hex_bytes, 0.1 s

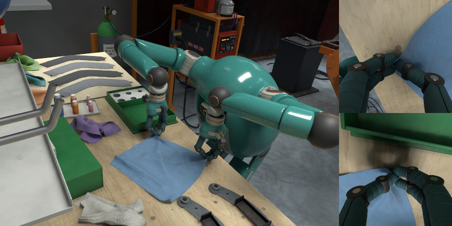R -7 631 918, 1 100 1, 72 -1 69, 0, tips 0 -5 143, 12 6 144, -12 6 145. L 179 624 781, -3 100 2, -97 -2 -23, 0, tips 0 6 143, 12 -6 145, -12 -7 145. Base. Camera 654, 4 51 86, 100 -7 0

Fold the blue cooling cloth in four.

7FD7CD77F80C7FE7E4FFF8008008008008008008008008008138237827B77B778EFFF800800800800800800800800800800800800
